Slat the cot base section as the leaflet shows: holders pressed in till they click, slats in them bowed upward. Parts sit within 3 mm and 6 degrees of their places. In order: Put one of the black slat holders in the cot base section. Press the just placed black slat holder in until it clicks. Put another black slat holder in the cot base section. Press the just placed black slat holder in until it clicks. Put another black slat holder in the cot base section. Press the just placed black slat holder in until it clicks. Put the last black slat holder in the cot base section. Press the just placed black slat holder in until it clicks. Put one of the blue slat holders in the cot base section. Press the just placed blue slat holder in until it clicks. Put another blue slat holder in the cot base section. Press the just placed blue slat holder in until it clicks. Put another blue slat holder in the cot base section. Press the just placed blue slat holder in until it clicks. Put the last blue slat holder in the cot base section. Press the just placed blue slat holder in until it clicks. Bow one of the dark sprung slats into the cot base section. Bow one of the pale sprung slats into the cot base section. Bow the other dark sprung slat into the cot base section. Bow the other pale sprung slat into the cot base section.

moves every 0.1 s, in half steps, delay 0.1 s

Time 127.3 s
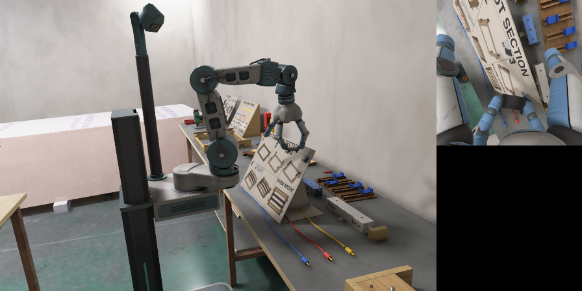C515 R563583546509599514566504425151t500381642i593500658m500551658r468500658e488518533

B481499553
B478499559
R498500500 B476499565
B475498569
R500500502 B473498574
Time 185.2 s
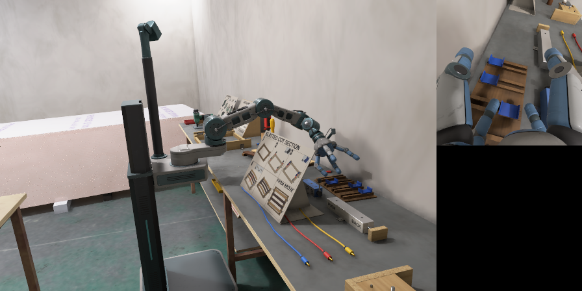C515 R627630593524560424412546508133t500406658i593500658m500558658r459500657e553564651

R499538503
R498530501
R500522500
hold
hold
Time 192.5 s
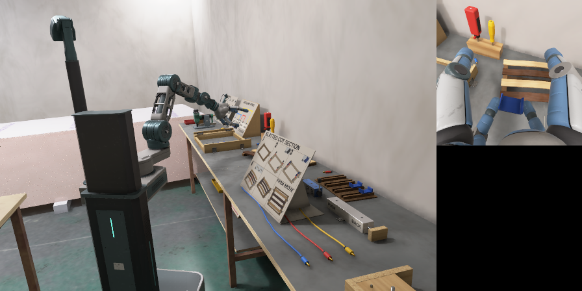C515 R522593743575560529498546411124t500406658i593500658m500549658r464500658e434526673

B537501526
B545502528
B552502530
R499502504 B557502533
B562503534
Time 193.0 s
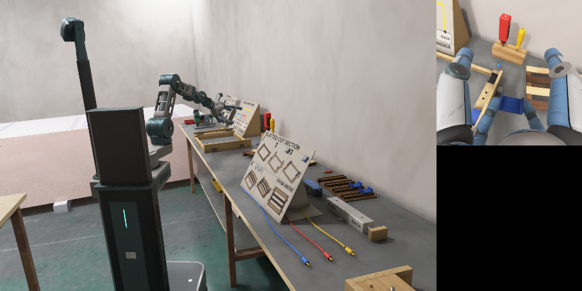C515 R512594775572560536505546411124t500406658i593500658m500549658r464500658e431526698

B565503537
B568503536
B569503536
R500500500 B570503536
B569503535
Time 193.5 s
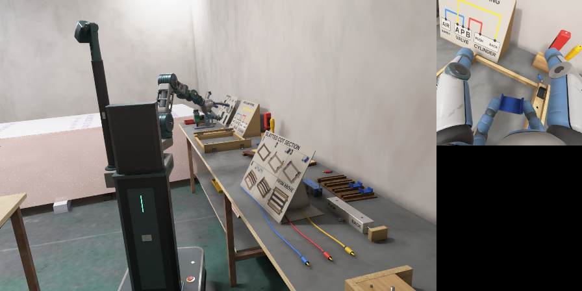C515 R491594825566560545517546413124t500406658i593500658m500549658r464500658e421526737

B566503533
B563503532
B559502529
B553502526
B547502523
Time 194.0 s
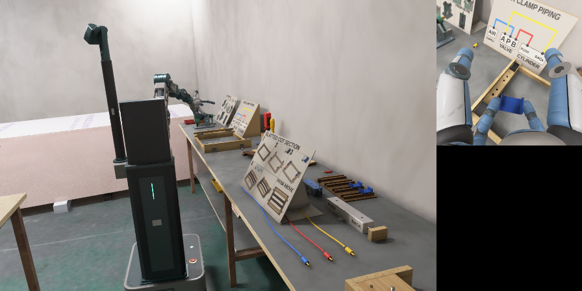C515 R464594871560560553529546416124t500406658i593500658m500549658r464500658e406526775

B540502520
B532501514
R504498498 B523501510
B515501506
R503498496
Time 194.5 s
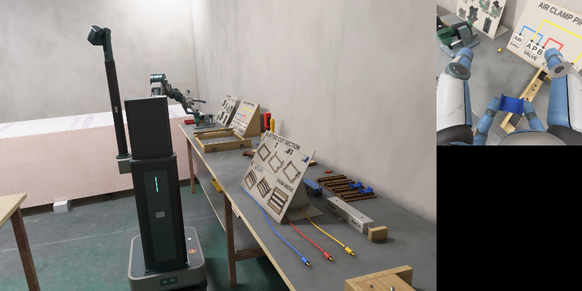C515 R447594895556560557535546418124t500406658i593500658m500549658r464500658e396526795

hold
hold
hold
hold
hold
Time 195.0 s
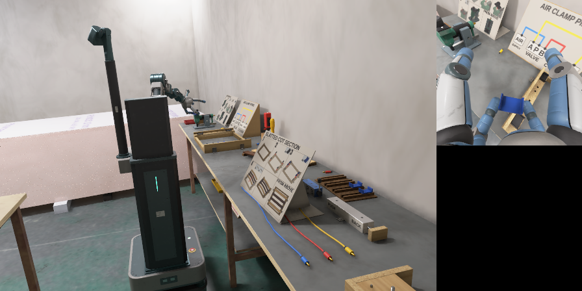C515 R446594896556560557535546418124t500406658i593500658m500549658r464500658e395526796

hold
hold
hold
hold
B500500500 E499500
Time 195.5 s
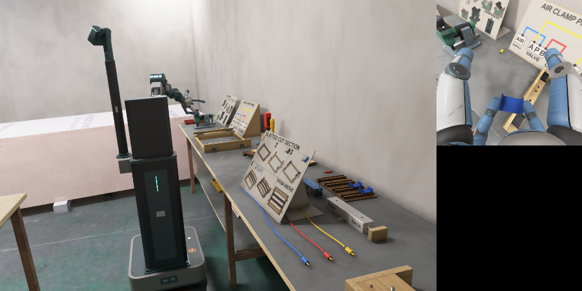C515 R446594896556560558535546418124t500406658i593500658m500549658r464500658e395526796

E488500
E465499
E435498
E404496
E377495
E357494
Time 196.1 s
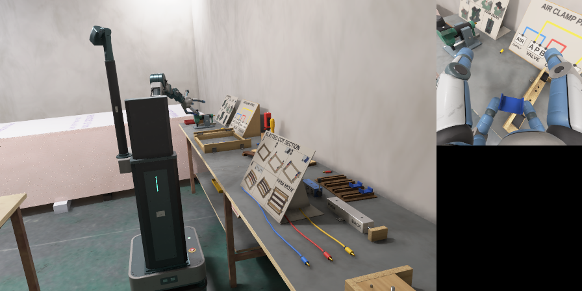C515 R446594896556560558535546418124t500406658i593500658m500549658r464500658e395526796

E345494
E342494
E349495
E364495
E387496
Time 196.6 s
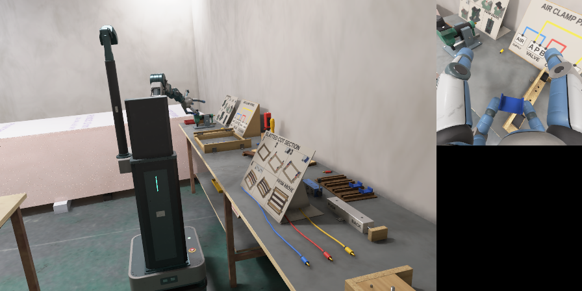C515 R446594896556560558535546418124t500406658i593500658m500549658r464500658e395526796

E416497
E449498
hold
hold
hold
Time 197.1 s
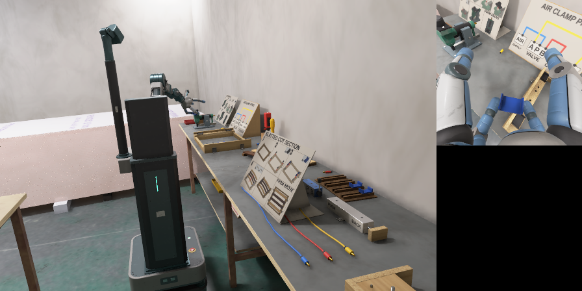C515 R446594896556560558535546418124t500406658i593500658m500549658r464500658e395526796

hold
hold
hold
R508508499500490500500
R515516495500478500500
R525522493500468500500
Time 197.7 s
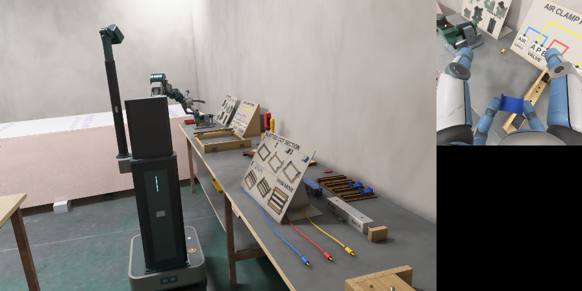C515 R446595897553560560539546420124t500406658i593500658m500549658r464500658e396526796

R527524493500464500500
R527526493501462502500
R527526493501462502500
R529526492501460502500
R526528491501460502500
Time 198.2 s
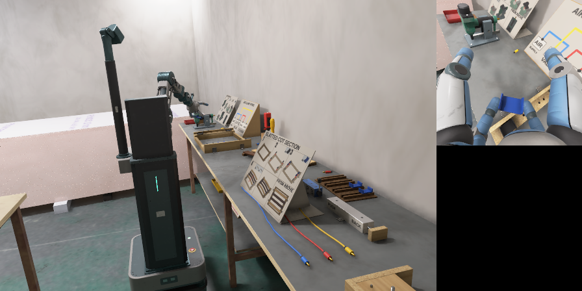C515 R453602895532560574562546436124t500406658i593500658m500548658r464500658e410524790

R529528492501460502500
R529526492500460500500
R529526492500460500500
R528526490501460502500
R529526492501462502500
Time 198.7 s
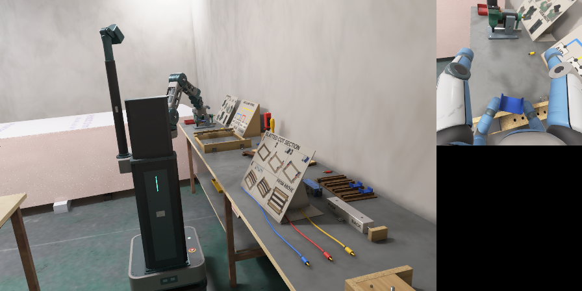C515 R459609893505560580580545461124t500406658i593500658m500548658r463500658e430528788

R531528491501462502500
R529528492501460502500
R531530491501462502500
R525538491500470500500
R515546494500478500500
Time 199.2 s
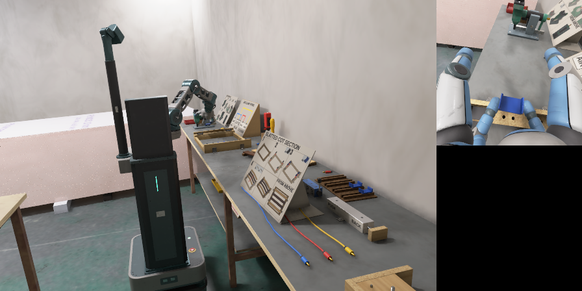C515 R466616891478560577588546489124t500406658i593500658m500548658r463500658e451540789

R506540498501488502500
R504530498
R504516498
hold
hold
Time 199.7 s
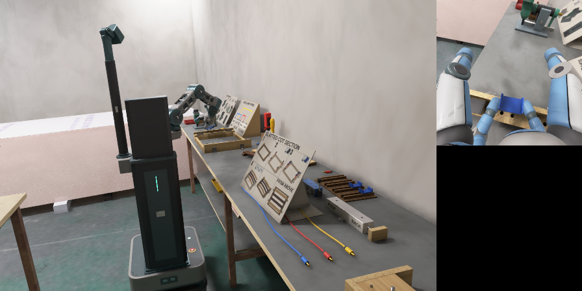C515 R467624890472560575588546496124t500406658i593500658m500548658r463500658e458549792

hold
hold
R504510485502504506500
R508520473502508510500
R508522477
R500520491502502504500
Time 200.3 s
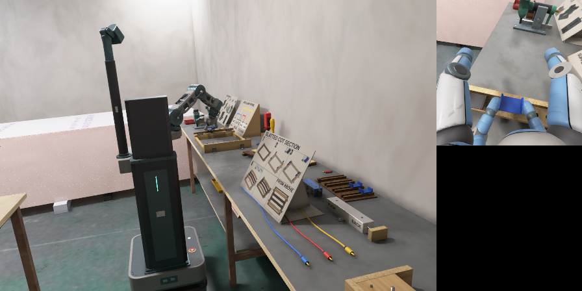C515 R469627887472558577586550493124t500406658i593500658m500548658r463500658e459549790

R498518501
R502514499500500500500
R500512500
R498514501
hold
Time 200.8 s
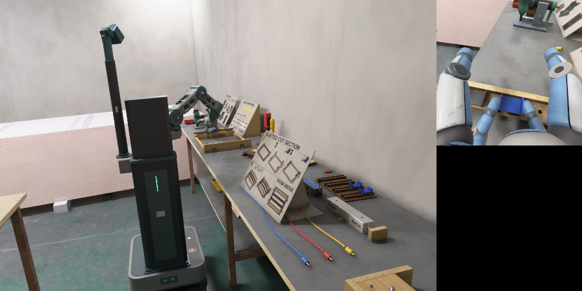C515 R468631887472557577586551494124t500406658i593500658m500548658r463500658e461551790

hold
hold
Rt500491495m500510500r494500500
Rt500477486m500517500r491500500
Rt500478486m500518500r488500500
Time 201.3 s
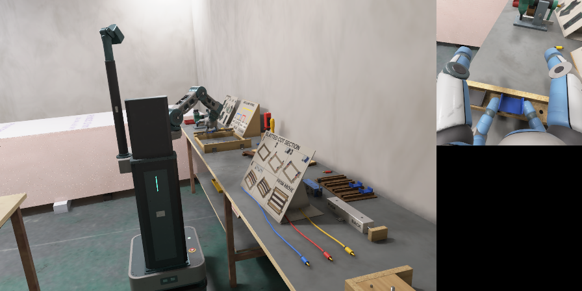C515 R468632887472557577586551494133t500400655i593500658m500552658r461500658e461552791

Rt500486490m500515499r495500500
R502504499r502500500
Rm500509499r505500500
Rm500506500r505500500
Rm500503500
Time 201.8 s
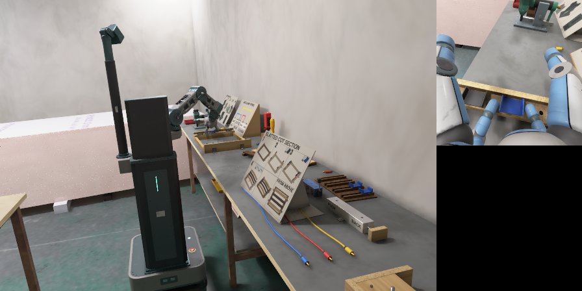C515 R468631887472557577586550494159t500382642i593500658m500560657r457500658e461552791

Rm500501501
Rm500499502
Rm500498502
Rm500498501
hold
R498488501m500500499r501500500
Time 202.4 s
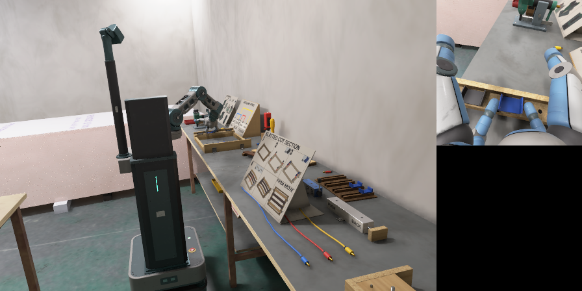C515 R469631887472557577586550494155t500382642i593500658m500556659r459500658e461552791

R497458499m500502498
R480448498496508500500
R446468495488520498500
R435498496487520499500m500501500r499500500
R461522495491512500500
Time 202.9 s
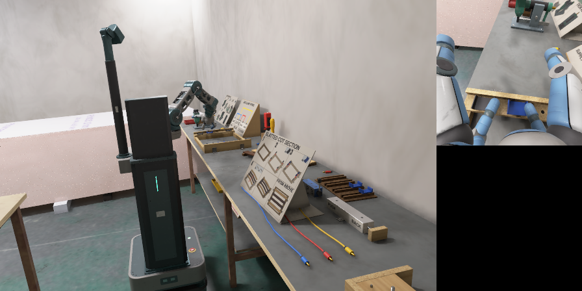C515 R462624886479561576585550484157t500382642i593500658m500557657r460500658e454542789

R494532496
R504530498
R498528501
R498530501
R497528499m500502501
